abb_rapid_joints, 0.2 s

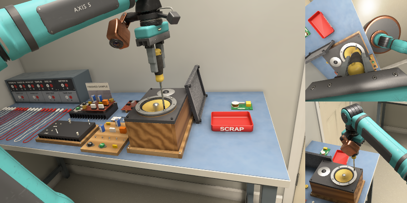R joints 35 -22 102 0 100 -111, 347 -201 308, 0 -1 -100, -97 24 0, 32. Camera -232 -413 476, 84 36 -42, 33 -93 -15
MoveAbsJ [34.8,-22.1,101.6,-0.4,100.4,-111.0], vmax, fine, tool0;
g_MoveTo 32.5;

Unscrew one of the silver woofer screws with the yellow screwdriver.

MoveAbsJ [34.8,-21.8,101.1,-0.6,101.1,-135.2], vmax, fine, tool0;
g_MoveTo 22.6;
